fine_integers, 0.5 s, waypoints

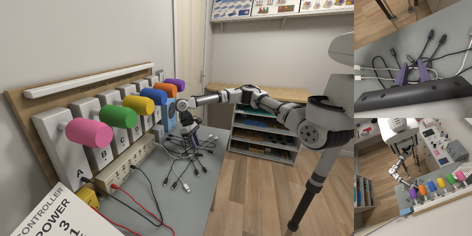R 687 -65 903, -40 8 -91, 19 98 0, 26. Base. Camera 503 604 1391, 36 -83 -43, -92 -39 -2
68733,-6530,90301,-2619,-27068,-565,2584,0,0,0

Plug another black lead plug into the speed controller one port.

69196,-6709,89833,3861,-27296,786,2584,22,4,2
